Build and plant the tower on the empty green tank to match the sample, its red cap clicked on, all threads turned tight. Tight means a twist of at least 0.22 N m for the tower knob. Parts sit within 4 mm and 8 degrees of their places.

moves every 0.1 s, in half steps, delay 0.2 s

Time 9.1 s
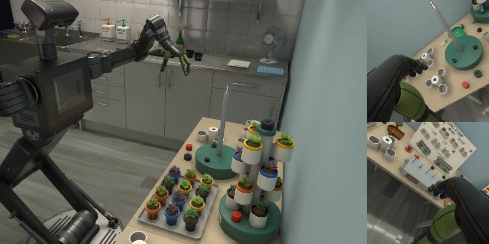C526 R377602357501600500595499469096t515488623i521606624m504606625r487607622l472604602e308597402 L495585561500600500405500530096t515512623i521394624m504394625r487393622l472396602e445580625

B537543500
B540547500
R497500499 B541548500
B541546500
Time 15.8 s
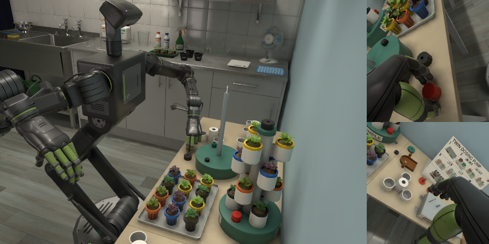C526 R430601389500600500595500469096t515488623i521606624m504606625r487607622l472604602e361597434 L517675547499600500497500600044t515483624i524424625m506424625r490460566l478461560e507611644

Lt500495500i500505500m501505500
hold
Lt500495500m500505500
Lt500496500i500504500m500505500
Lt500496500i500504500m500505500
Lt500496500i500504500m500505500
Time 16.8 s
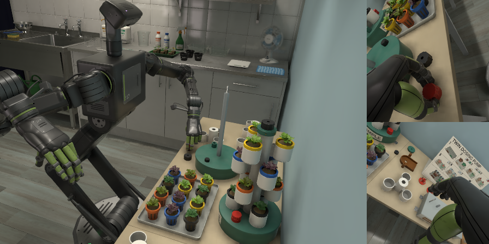C526 R430601389500600500595500469096t515488623i521606624m504606625r487607622l472604602e361597434 L517675547500600500497500600027t515475625i524433625m507433626r490460566l478461560e507611644

Lt502479495i499506498m499510497r500500497l501500498
Lt502478494i499506498m499510497
Lt502477493i499509497m499511496r500500497l501500497
Lt502477493i498510497m500512496r500500497l501500497
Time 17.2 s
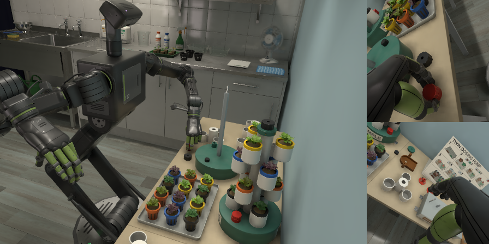C526 R430601389500600500595500469096t515488623i521606624m504606625r487607622l472604602e361597434 L517675547500600500497500600025t515475625i524435626m506434625r490460566l479461560e507611644

Li498511497m500513495r500500497
Lt502476492r500500497l501500498
Li499511496r500500497l500500498
Lt502475491l500500498
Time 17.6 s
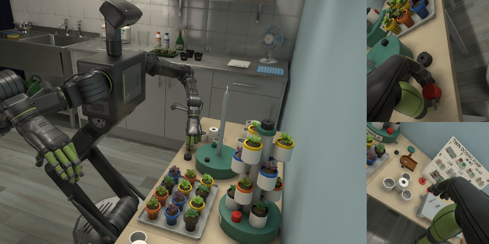C526 R430601389500600500595500469096t515488623i521606624m504606625r487607622l472604602e361597434 L517675547500600500497500600024t515474624i523435625m506434625r490460562l479461556e507611644

L501486502i498512496m500514494r500499497l500500498
L503462501t502474491l500499498
L502438496m499515494e511472502
L500420486500498500500t502473491r500499499l500499499
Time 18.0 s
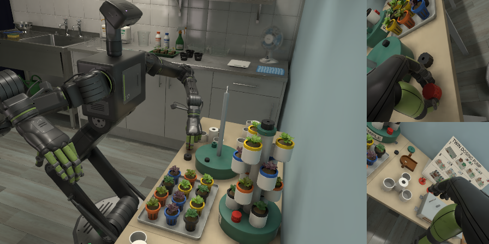C526 R430601389500600500595500469096t515488623i521606624m504606625r487607622l472604602e361597434 L517673547500600500497500600024t516473624i524435625m507434625r490460558l479461553e507611644

L497422463500492500500t502472490i498513496l500499499
L495442433500484500500r500499499
L495462411500478500500t502471490r499499499l500499499
L500472403500476500500t502471489m500516493r499499499
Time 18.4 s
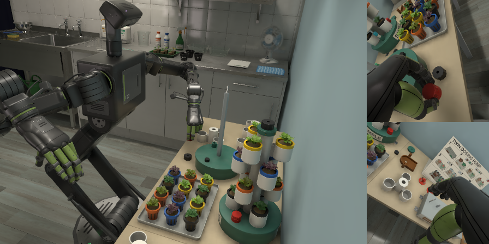C526 R430601389500600500595500469096t515488623i521606624m504606625r487607622l472604602e361597434 L517657541500600500492500600023t515473624i523435625m505435625r490459557l478459552e511606642

L512476404500474500500t502470489i499514496r500498499
L526474410500474500500i498514495
L542474416499474498500t503469488i498515495m500517492r500499500
L559476426499474498500
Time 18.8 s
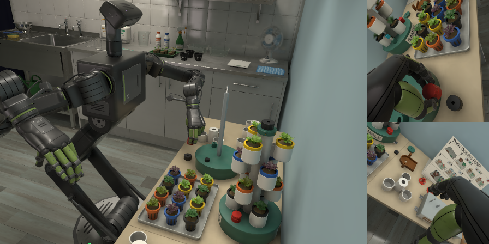C526 R430601389500600500595500469096t515488623i521606624m504606625r487607622l472604602e361597434 L518651520500600501474499597023t515473624i524435625m505435625r490457556l478458551e522611621

L570480435500476500500e519486429
L578482440500476500500e515482434
L565500450497480499500e507494447
L543528471497486499500
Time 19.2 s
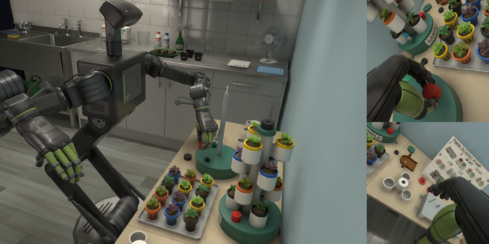C526 R430601389500600500595500469096t515488623i521606624m504606625r487607622l472604602e361597434 L531647504500600501456499590023t515473624i524435625m506435625r490457556l478458551e528611602

L521534488499494498500
L508518497
L501504502
hold
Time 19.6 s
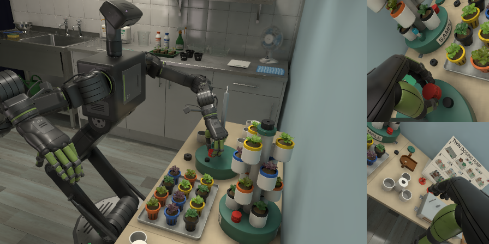C526 R430601389500600500595500469096t515488623i521606624m504606625r487607622l472604602e361597434 L539651497500600500449499586023t515473624i524435625m506435625r490457556l478458551e528611594

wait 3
L499498503
L498498504
hold
hold
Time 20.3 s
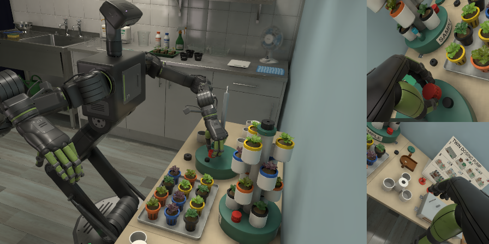C526 R430601389500600500595500469096t515488623i521606624m504606625r487607622l472604602e361597434 L539651497500600500449500586023t515473624i524435625m506435625r490457556l478458551e528612594

hold
L493506507
L485514513
L481518515501500497500
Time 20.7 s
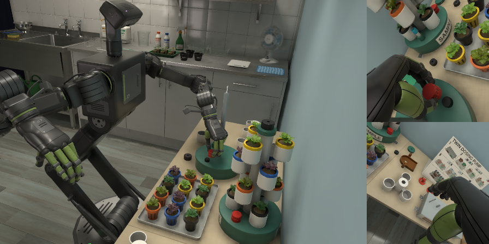C526 R430601389500600500595500469096t515488623i521606624m504606625r487607622l472604602e361597434 L539651498500600500449500586023t515473624i524435625m506435625r490457556l478458551e528612595

L483516514
L491514508
L498510504
L499510503
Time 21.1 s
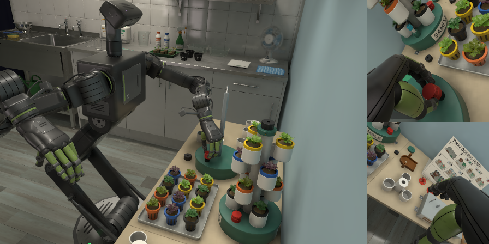C526 R430601389500600500595500469096t515488623i521606624m504606625r487607622l472604602e361597434 L535655500501600500449500586023t515473624i524435625m506435625r490457556l478458551e527614597

L499510503
L501514502
L501514502
L499508503
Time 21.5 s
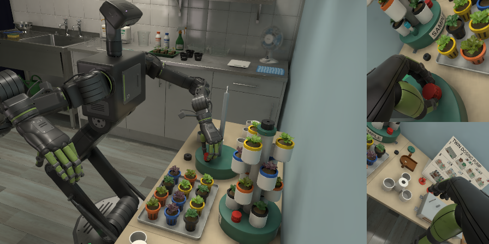C526 R430601389500600500595500469096t515488623i521606624m504606625r487607622l472604602e361597434 L535658501501600501449500586023t515473624i524435625m506435625r490457556l478458551e526616598

hold
hold
L499506503
L497514507
L496520508
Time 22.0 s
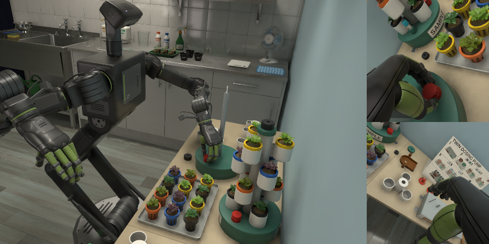C526 R430601389500600500595500469096t515488623i521606624m504606625r487607622l472604602e361597434 L535660501501600501449500586023t515473624i524435625m506435625r490457556l478458551e526617598

L495526511
L493530512
L493534512m500516493
L493536512
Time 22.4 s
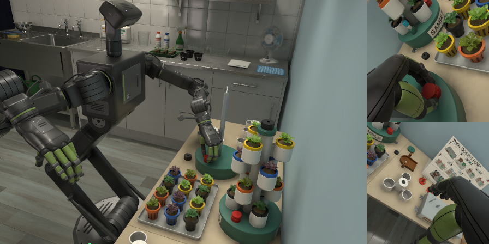C526 R430601389500600500595500469096t515488623i521606624m504606625r487607622l472604602e361597434 L535660501502600499449502586023t515472624i524435625m506434625r490457556l478458551e525618599

L493534512
hold
hold
hold
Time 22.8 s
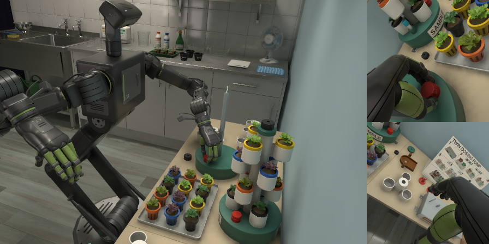C526 R430601389500600500595500469096t515488623i521606624m504606625r487607622l472604602e361597434 L535661501503600498449503586023t515471623i524434625m506433624r490457556l478458551e525618599

hold
L497514507
L501502502
L502496499
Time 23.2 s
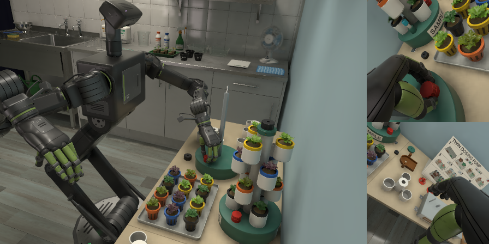C526 R430601389500600500595500469096t515488623i521606624m504606625r487607622l472604602e361597434 L535662501503600498449503586022t515471623i524434625m506433624r490457556l478458551e525618599

L503494498
L502494499
hold
hold
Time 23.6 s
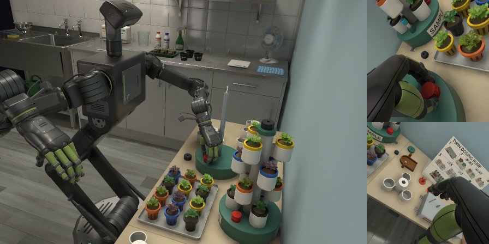C526 R430601389500600500595500469096t515488623i521606624m504606625r487607622l472604602e361597434 L535661501501600500449500586023t515472624i524435625m506434624r490457556l478458551e525618598

Lt501484495i499507498m500508497
Lt500499500i500499500m500500501
Lt500502500i500498500m500498500
Lt500503500i500496500m500496500
Lt500509499i500490500m500490499r500501502l500501501
Lt500509500i499492500m500491500r500502505l501503503
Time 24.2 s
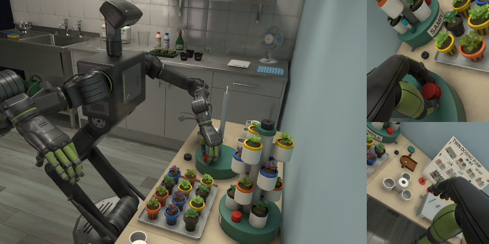C526 R430601389500600500595500469096t515488623i521606624m504606625r487607622l472604602e361597434 L535661501501600500449500586028t515475624i525433625m506432625r490457556l478458551e525617598

Lt500506500m500495500r500501504l501502505
Lt500501500r500503504
Lt500499500r500502504l500500502
Ll500499503
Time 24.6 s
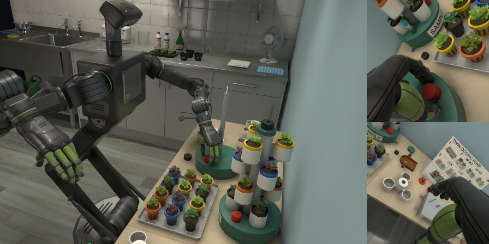C526 R430601389500600500595500469096t515488623i521606624m504606625r487607622l472604602e361597434 L535660501501600500449500586044t515484624i524425625m506424625r490458560l479461555e526617598

L499484503r500500502
L498460504r500500502l500500502
L489446522497498499500l500500501e508474519
L471450554493496497500r500500502e500480553
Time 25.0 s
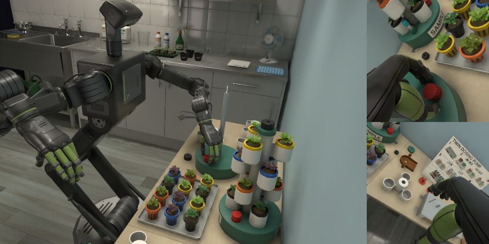C526 R430601389500600500595500469096t515488623i521606624m504606625r487607622l472604602e361597434 L535658501501600500449500586043t515483624i524424625m506424625r490460564l478460558e526617598

L460466580489494498500r500499501l501500501e487494584
L461486595488492501500
L489498594489488502500
L536498582492482506500
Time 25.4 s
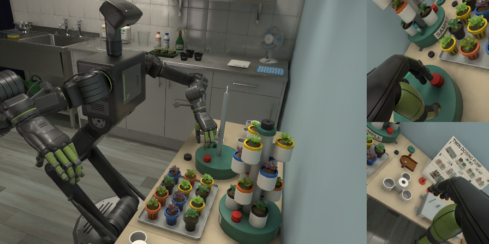C526 R430601389500600500595500469096t515488623i521606624m504606625r487607622l472604602e361597434 L529649513503600495446506584043t515483624i524424625m506424625r490460566l479460559e525613609

L574498563495480511500
L594498545496480512500
L602498532496480512500
L606496524496480512500e507482500
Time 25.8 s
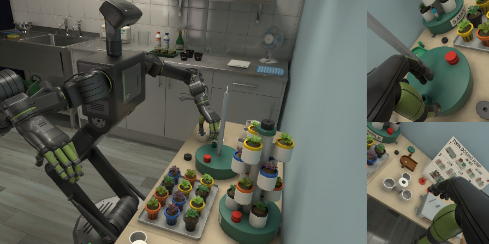C526 R430601389500600500595500469096t515488623i521606624m504606625r487607622l472604602e361597434 L538649529499599489435508575043t515483624i524424625m506424625r490460566l479460559e519612628

L608496520496480512500e512484489
L607498514498480511500e517488476
L605498508498478508500
L605500501502478506500
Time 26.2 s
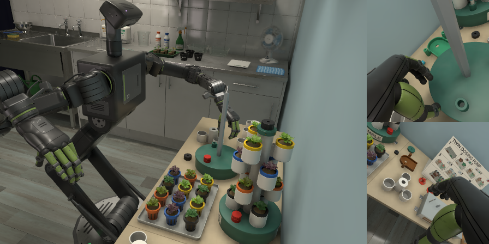C526 R430601389500600500595500469096t515488623i521606624m504606625r487607622l472604602e361597434 L561648534491599486424503565043t515483624i524424625m506424625r490460566l479460559e520608628

L602502486504476502500
L593504466508474497500
L573508443514474493500
L546514425521476488500
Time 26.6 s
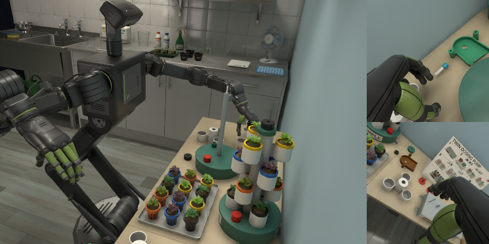C526 R430601389500600500595500469096t515488623i521606624m504606625r487607622l472604602e361597434 L583649532489598486414498551043t515483624i524424625m506424625r490460566l479460559e525607617

L526524417526480485500
L519540417526482485500
L512554436518486488500
L505562468509492492500e488516440
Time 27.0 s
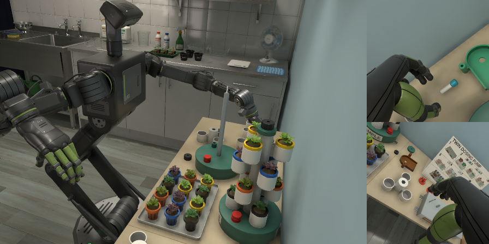C526 R430601389500600500595500469096t515488623i521606624m504606625r487607622l472604602e361597434 L593654516498600501407498536043t515483624i524424625m506424625r490460566l479460559e530606593

L500552493
L498526501
hold
hold
